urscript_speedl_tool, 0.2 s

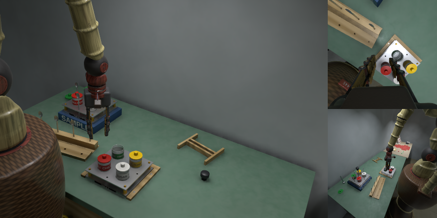R -193 733 1070, 1 100 0, 97 -1 23, 45. Base. Camera 896, 4 50 87, 100 -8 0

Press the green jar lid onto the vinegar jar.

speedl(in_tool([0.217, -0.043, -0.076, 0.01, -0.03, 0.04]), a=5)
rq_move(168)
set_base([0.000, 0.000, 0.00])
